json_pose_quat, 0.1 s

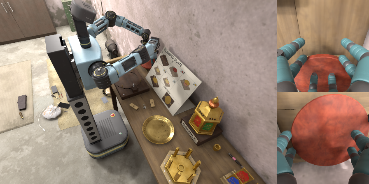R 552 74 62, 0 13 -99, 2 99 13, 105, tips 19 -63 130, 19 58 131, -19 58 131, -19 -63 129. L 553 189 53, 0 1 -100, 100 -1 0, 64, tips 19 40 131, 19 -40 131, -19 -40 131, -19 41 131. Base. Camera -13 -878 896, 28 61 -74, 91 -42 0
{"right": {"position": [0.552, 0.074, 0.062], "rotation": [0.001, 0.009, 0.998, 0.065], "gripper": 0.105, "thumb": [0.019, -0.063, 0.130], "index": [0.019, 0.058, 0.131], "middle": [-0.019, 0.058, 0.131], "ring": [-0.019, -0.063, 0.129]}, "left": {"position": [0.553, 0.189, 0.053], "rotation": [0.002, -0.710, -0.704, -0.002], "gripper": 0.064, "thumb": [0.019, 0.040, 0.131], "index": [0.019, -0.040, 0.131], "middle": [-0.019, -0.040, 0.131], "ring": [-0.019, 0.041, 0.131]}, "base": [0.000, 0.000, 0.000]}

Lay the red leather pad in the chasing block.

{"right": {"position": [0.551, 0.077, 0.072], "rotation": [0.001, 0.008, 0.998, 0.067], "gripper": 0.079, "thumb": [0.019, -0.049, 0.133], "index": [0.019, 0.041, 0.133], "middle": [-0.019, 0.041, 0.133], "ring": [-0.019, -0.042, 0.134]}, "left": {"position": [0.553, 0.187, 0.064], "rotation": [0.000, -0.711, -0.703, 0.000], "index": [0.019, -0.041, 0.132], "middle": [-0.019, -0.041, 0.132], "ring": [-0.019, 0.040, 0.131]}}
